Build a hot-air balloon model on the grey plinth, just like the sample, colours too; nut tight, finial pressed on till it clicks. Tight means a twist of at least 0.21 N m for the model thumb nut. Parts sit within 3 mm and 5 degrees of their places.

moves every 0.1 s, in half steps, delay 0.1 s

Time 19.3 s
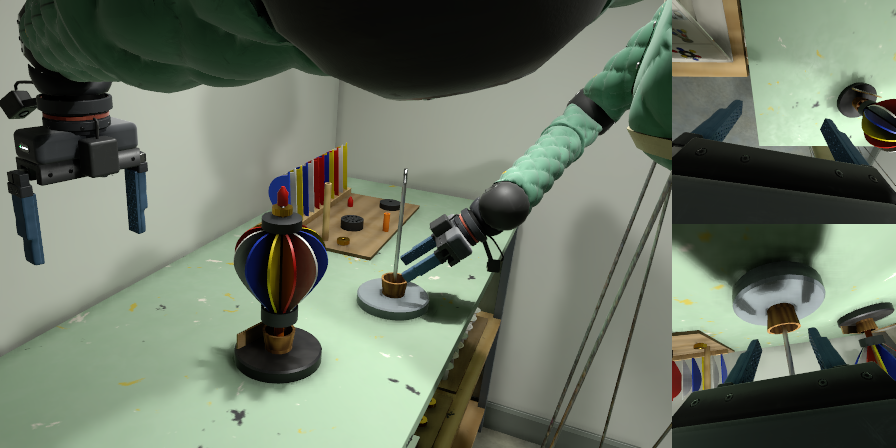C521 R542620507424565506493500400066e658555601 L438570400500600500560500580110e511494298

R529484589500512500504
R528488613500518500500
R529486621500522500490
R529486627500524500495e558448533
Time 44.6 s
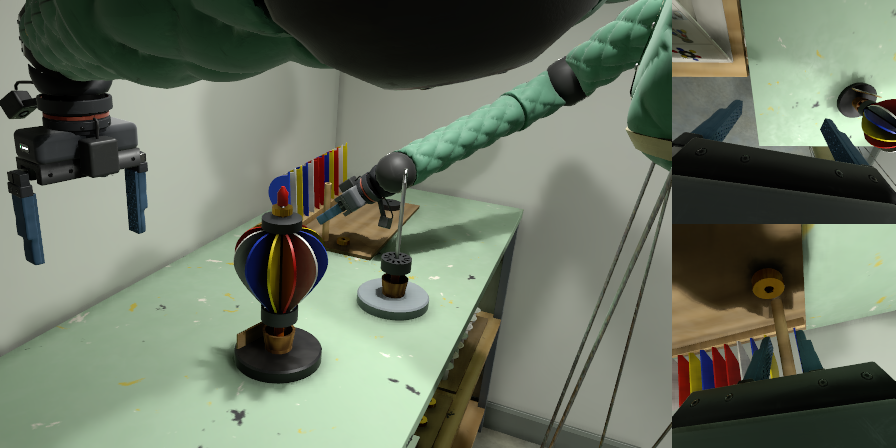C521 R501624579431564533456499410033e645540610 L438570400500600500560500580110e511494298

R504496498500500500467
hold
hold
hold
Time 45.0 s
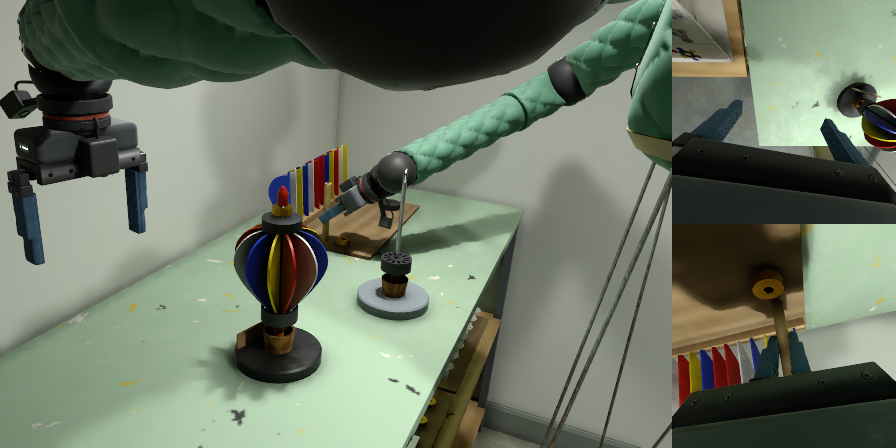C521 R501624578431564533456499410015e645540610 L438570400500600500560500580110e511494298

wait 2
R502470500
R502442500500498500500
R506424492500496500500
R511422479500490500500
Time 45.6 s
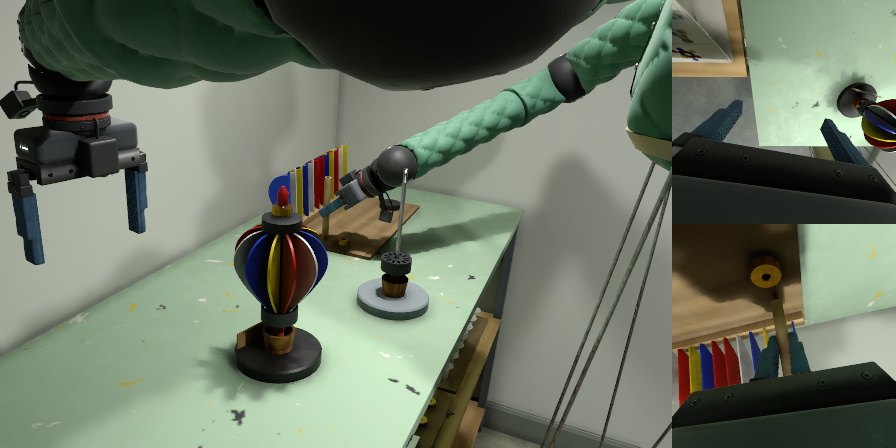C521 R501619578431564533457500410015e645537612 L438570400501600500560500580110e511494298

R518414453500480500500
R524406427498470500500
R529406412498468500500
R533404404500468500500
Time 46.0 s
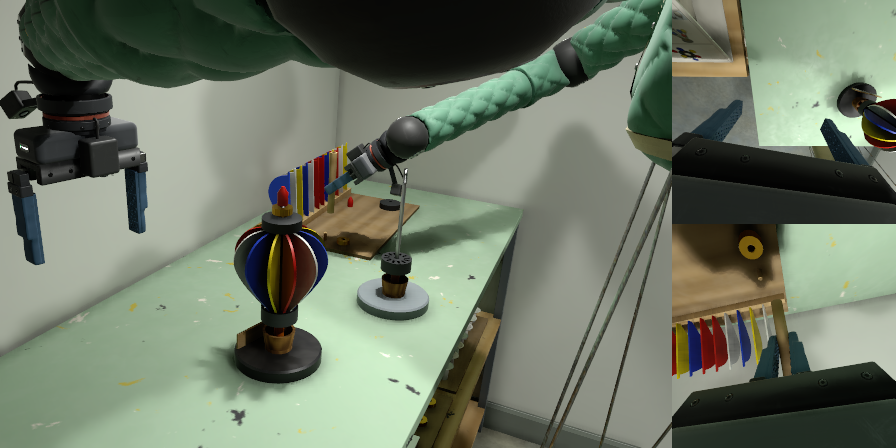C521 R504602569427565524468500405015e648528617 L438570400501600500560500580110e511494298

R537414402500472500500
R538414396500474500500
R540420396498474500500
R544422393498470500500
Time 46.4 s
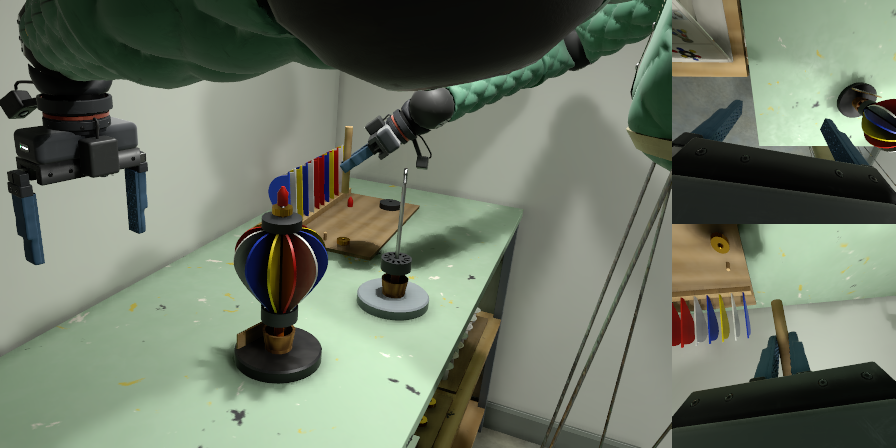C521 R512581546424564507491500400015e648518622 L438570400500600500560500580110e511494298

R548426393500462500500
R550424389500452500500
R554426389498440500500
R554430395498436500500
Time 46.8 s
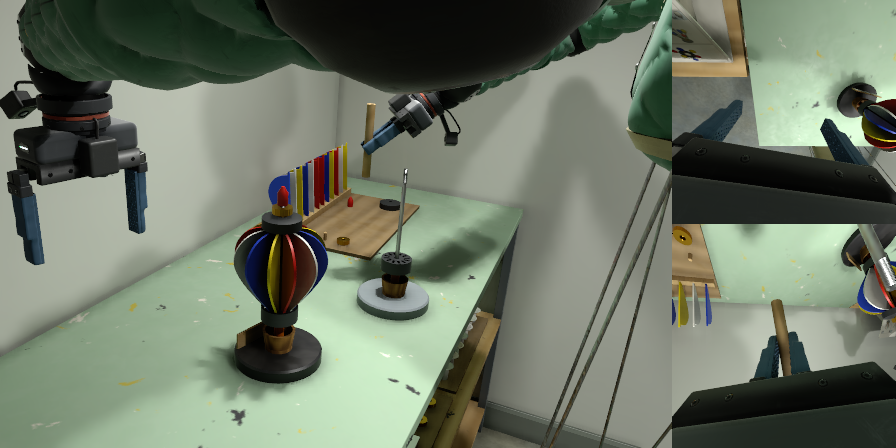C521 R520568526424564489515500401015e646511624 L438570400500600500560500580110e511494298

R549442413498442500500
R535460440498456498500
R522476465500472498500
R511486483500486500500
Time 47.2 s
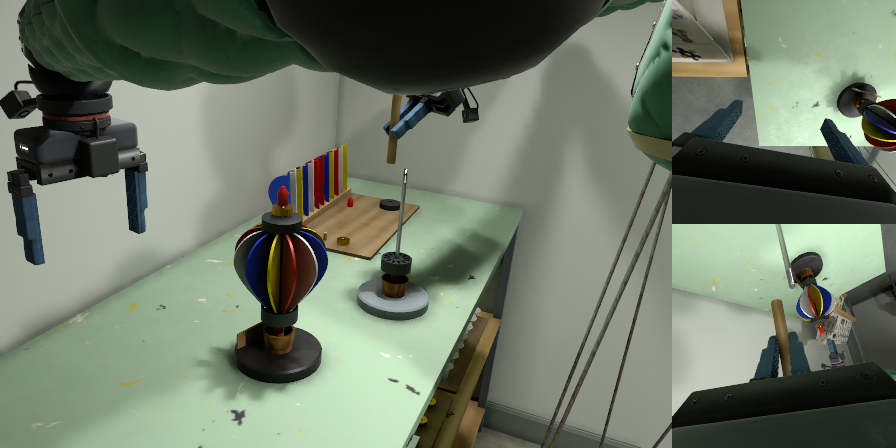C521 R529557509434564460551499414015e641493627 L438570400500600500560500580110e511494298

hold
R504496500500498500500
hold
hold
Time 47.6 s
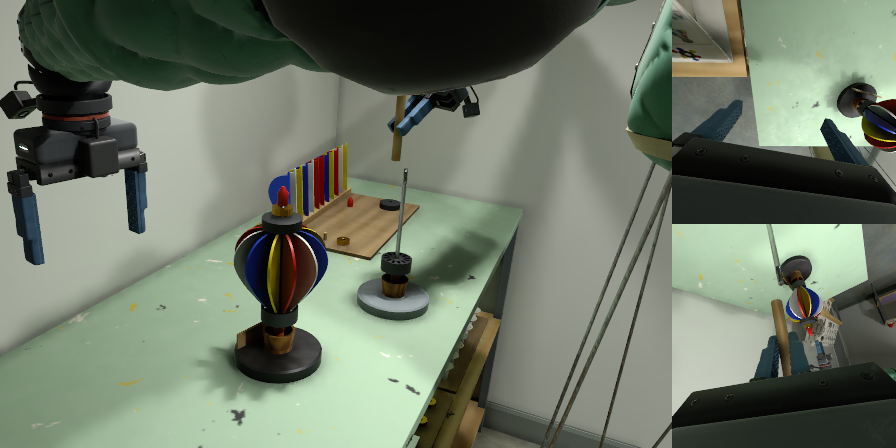C521 R530555507437564456557499418015e640489628 L438570400500600500560500580110e511494298

hold
hold
R520504499
R536508498
R532514498
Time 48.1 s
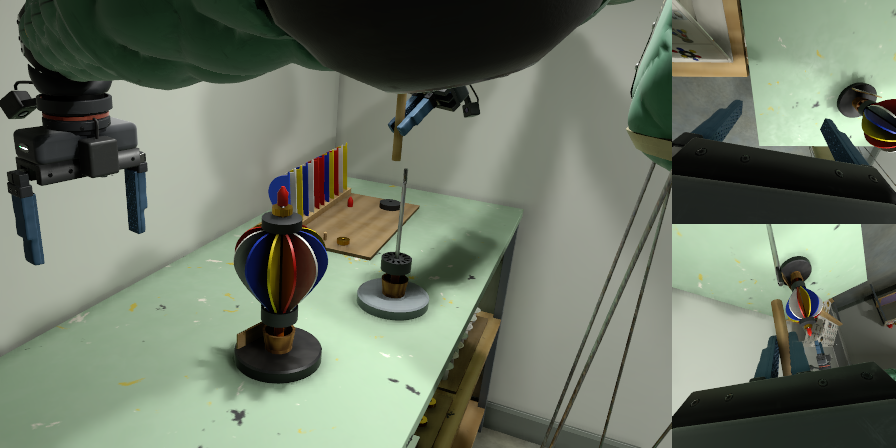C521 R532556506437565456557499418015e642490628 L438570400501600500560500580110e511494298

R518516499
R506518500
R504518500
hold
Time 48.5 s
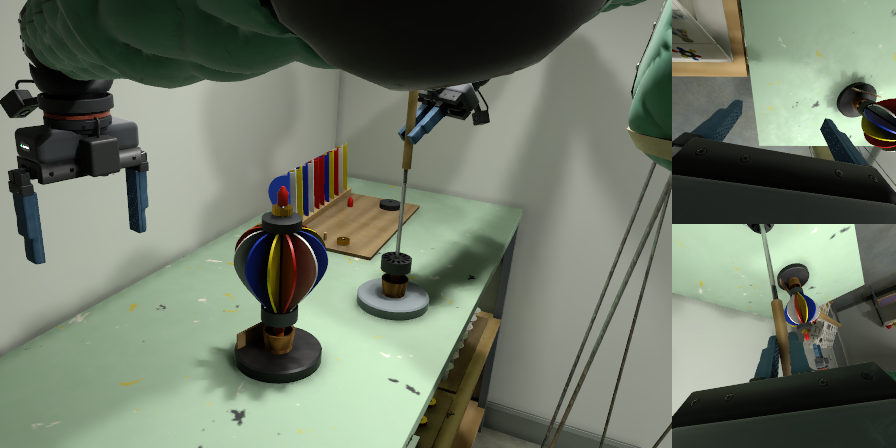C521 R535559506437564456557499418015e643493628 L438570400500600500560500580110e511494298

hold
hold
R504498500
R504500500
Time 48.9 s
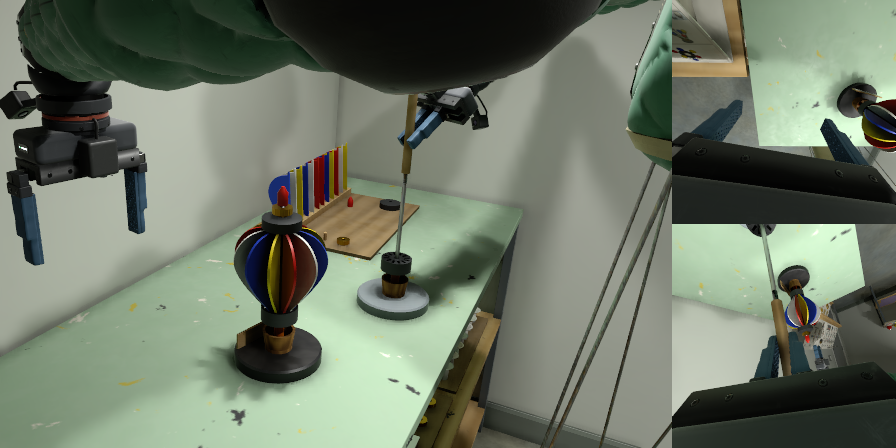C521 R535561506437565456557499418015e644494628 L438570400501600500560500580110e511494298

R502516500
R502534500
R502560500
R504582502
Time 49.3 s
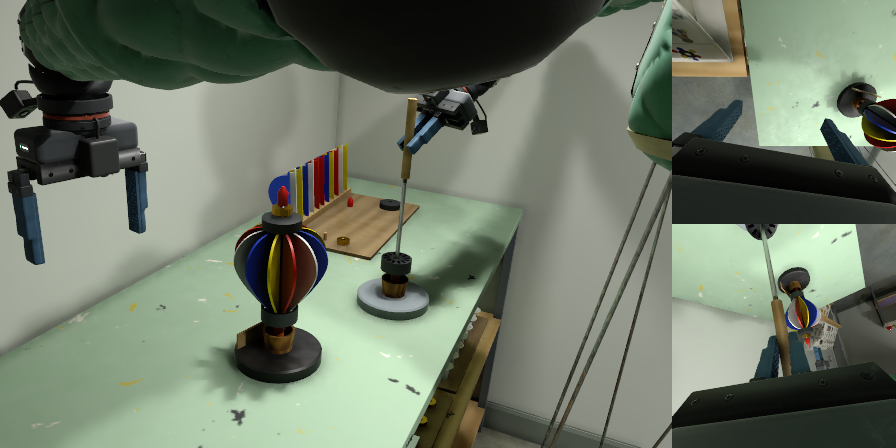C521 R535564506437565456557499418015e643496627 L438570400500600500560500580110e511494298

R504598500
R504602502
R504604502
R504602500
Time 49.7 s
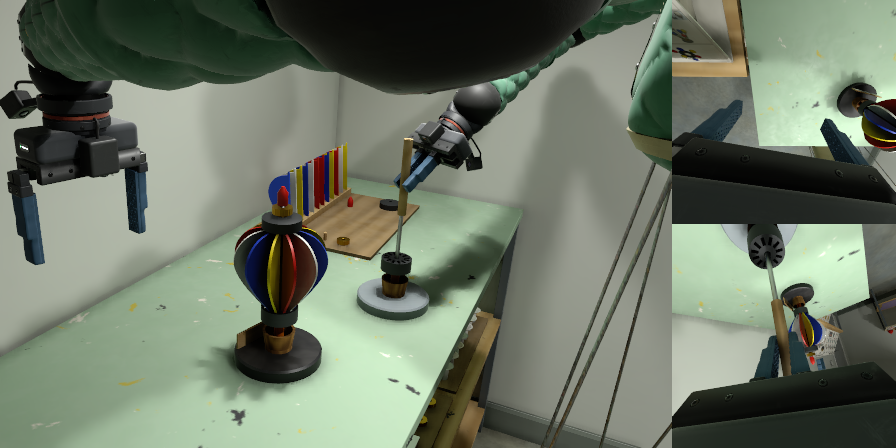C521 R535583506437565456557499418015e645509624 L438570400500600500560500580110e511494298

R502584500
R502562500
R504532500
hold
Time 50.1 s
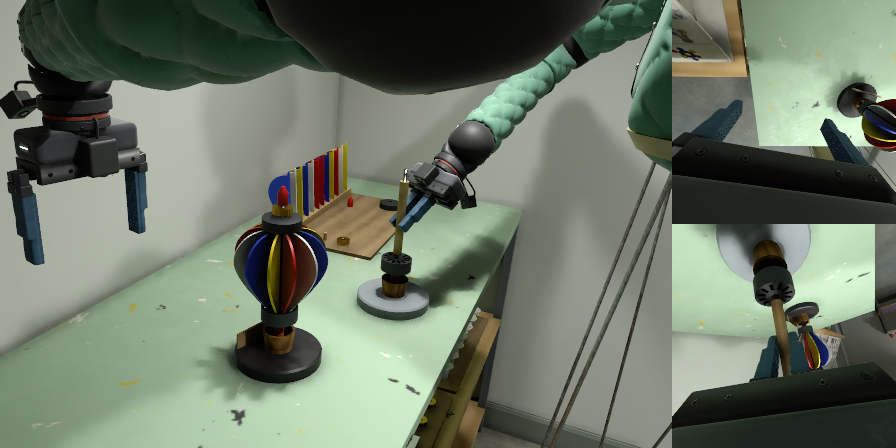C521 R535601506437565456557499418015e646520620 L438570400500600500560500580110e511494298

R504500500
hold
R502498500500500500500
hold
hold
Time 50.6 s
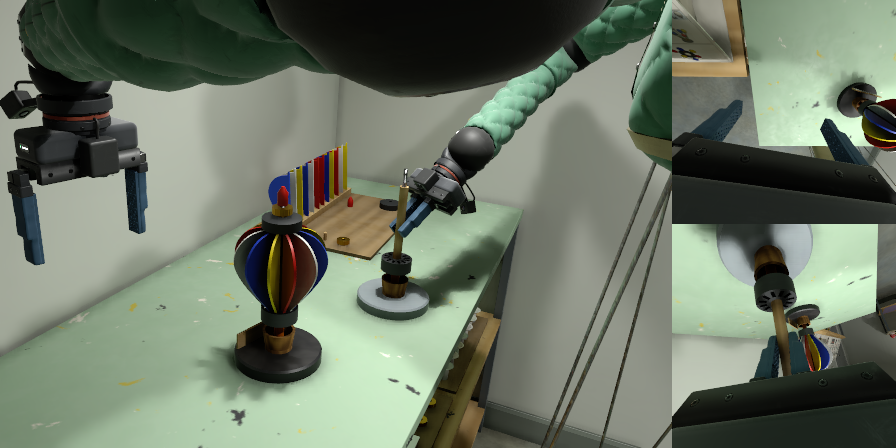C521 R535602506437564456557500418015e646522620 L438570400500600500560500580110e511494298

hold
R504498500500500500514
R504498500500500500513
hold
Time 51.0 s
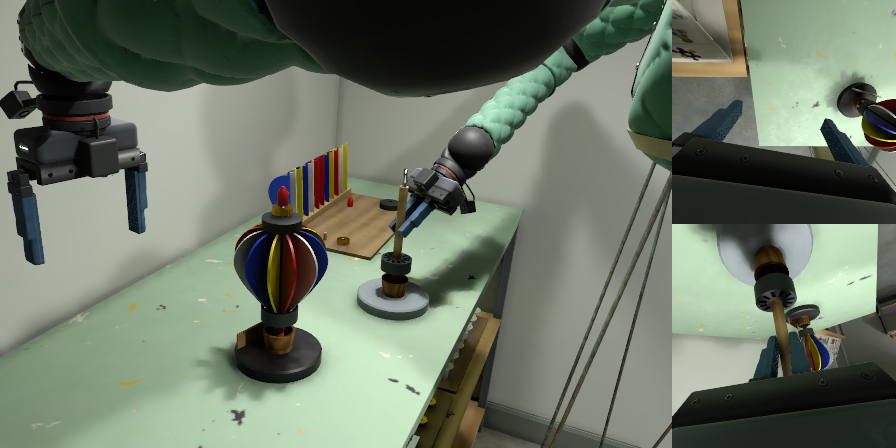C521 R535603506437564456557500418027e646521620 L438570400500600500560500580110e511494298

hold
R504494500
R512484507
R525468515
R535454524
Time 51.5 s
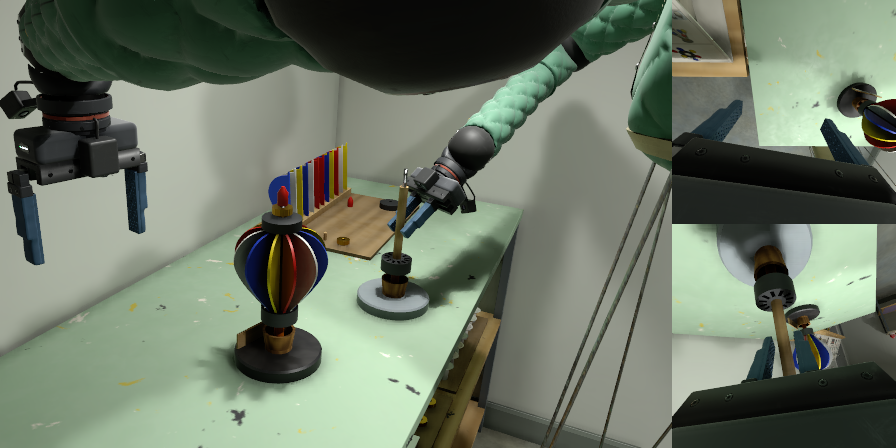C521 R536602506437564456557500418028e647521620 L438570400501600500560500580110e511494298

R540446528500498500503
R526460531502490498500e501428524
R506480530504482494500e461412520
R492494530504478494496e429394516
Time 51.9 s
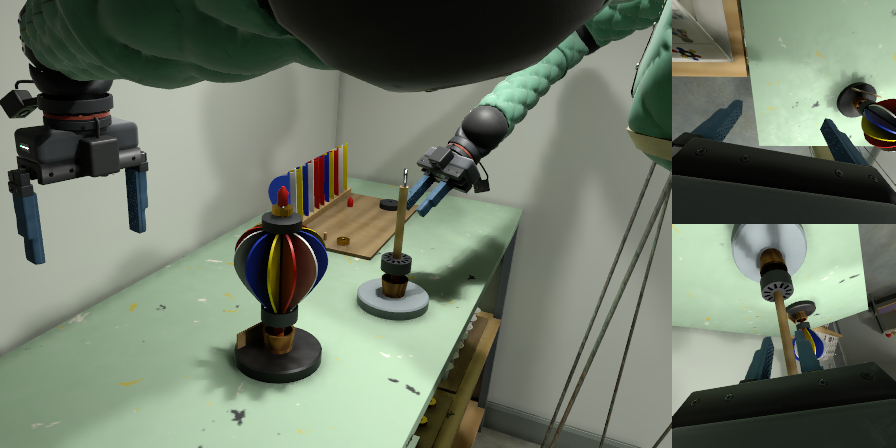C521 R543592512439565455559500419031e653510625 L438570400500600500560500580110e511494298

R488496533504478494500
R493496524504486496500e418392502
R499496510502494498506e432422496
Re439442491
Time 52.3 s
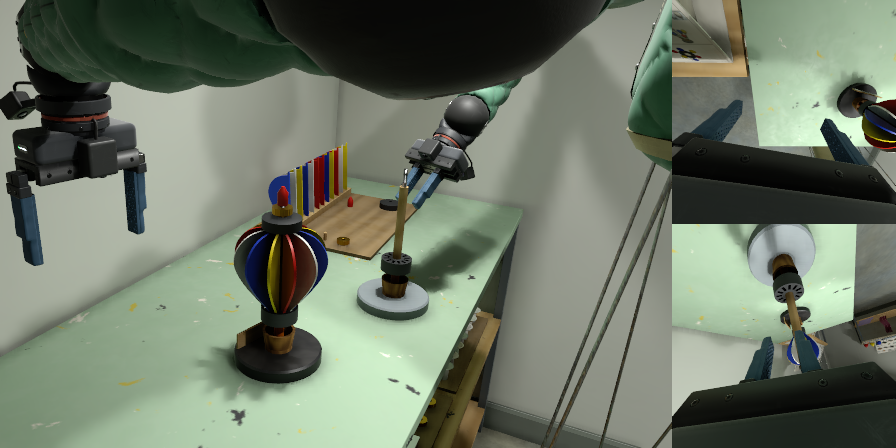C521 R540592518448568449569499428031e640489628 L438570400501600500560500580110e511494298

Re447452491
Re447456489
Re453460490
Re451462487
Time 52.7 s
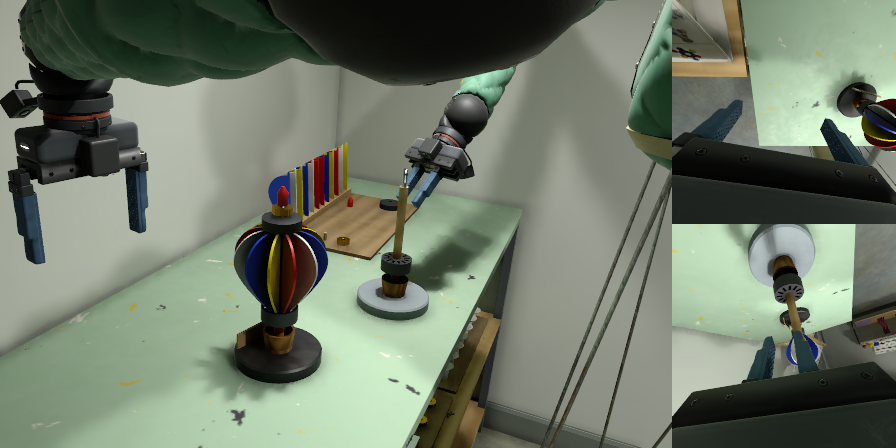C521 R541592518448568449570499428027e630478626 L438570400500600500560500580110e511494298

Re453462486
Re455464486
Re457468486
Re457466484
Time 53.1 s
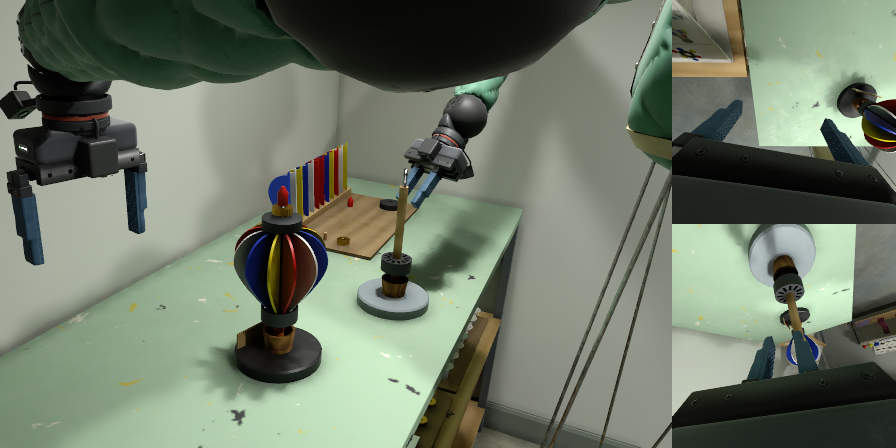C521 R540592518448569449570499428027e623471624 L438570400501600500560500580110e511494298

Re457464484
Re457470482
Re459470482
R500498508502496498503e459464480
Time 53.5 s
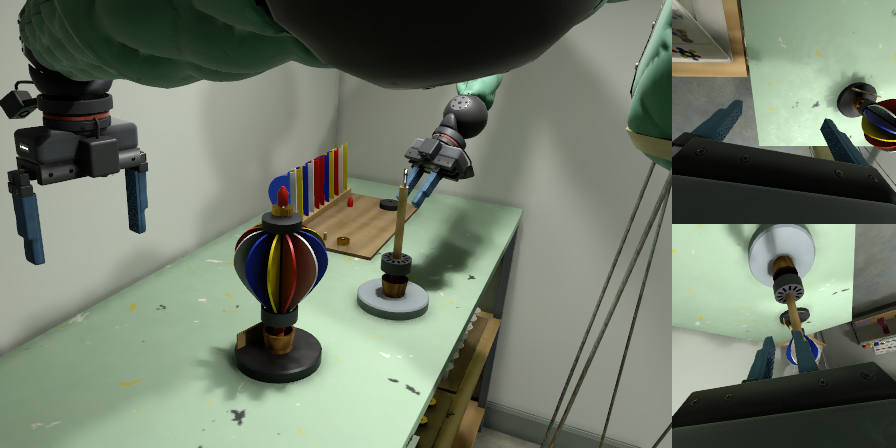C521 R540592518448569449570499428027e616464621 L438570400500600500560500580110e511494298

R482498541510472493500
R462498578517444487500
R445496603523430485494e485476491
R438494609525426487500e486514495
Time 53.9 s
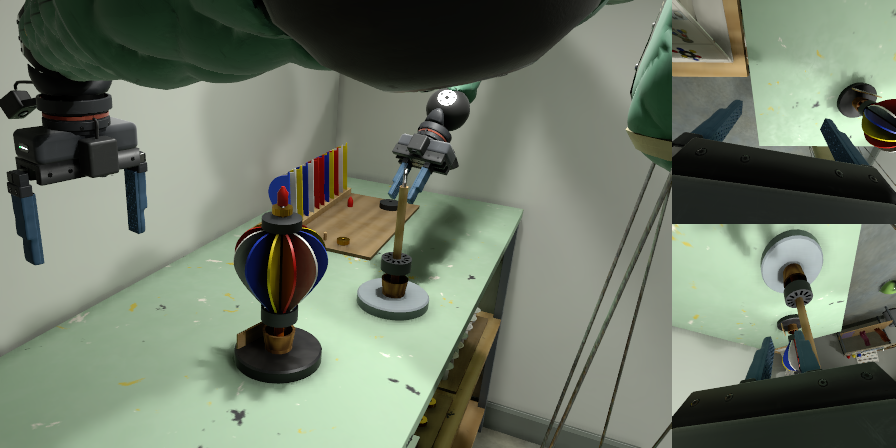C521 R535592528467576444586500449030e612455619 L438570400500600500560500580110e511494298

R434496610526426491500e490552501
R428496610528428495500e488584501
R425498604528432498500e476590493
R420496606528432502497
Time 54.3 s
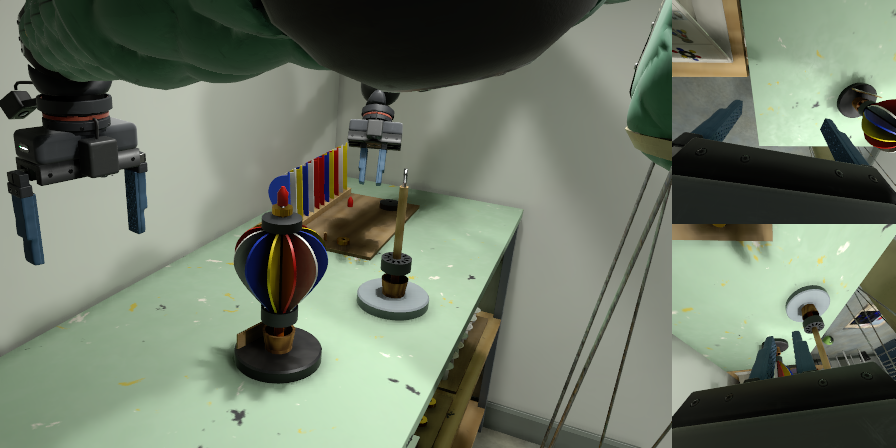C521 R520592551499587451600499498024e611467619 L438570400501600500560500580110e511494298

R417496603526430505507
R411496603525430509500e407516447 Le499534510
R411498603523430513500e413518447 Le499536510
R413500605523430515500e421522448 Le499536510
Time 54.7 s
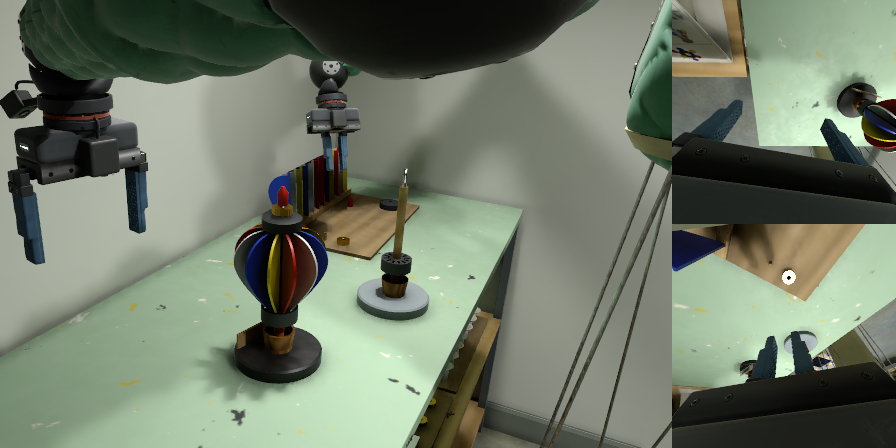C521 R502592573516594471589499545021e597470611 L438570400501600500560500580110e511493298

R415502605521430519500e429530452
R415506605519430521497e437536453
R425506594515436521500e450542461
R438508577511446519500e460544466
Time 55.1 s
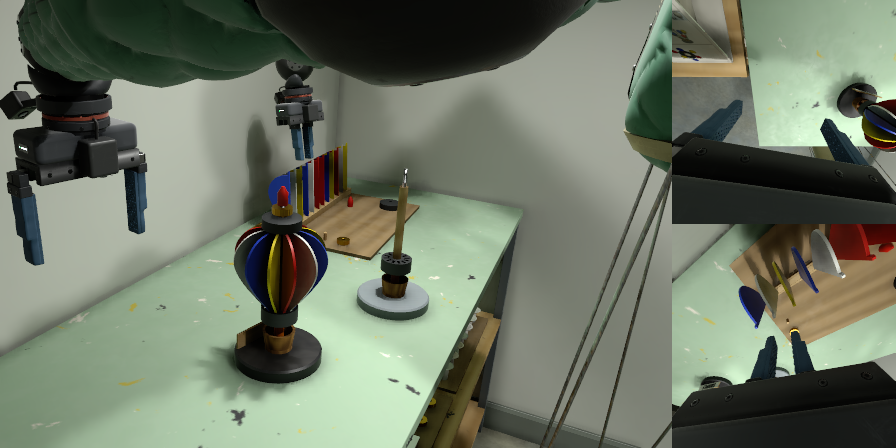C521 R486592592514598490562500579018e589473605 L438570400501600500560500580110e511493298

R461522550507464514500
R485534519504484508500
R500528500
R504510498
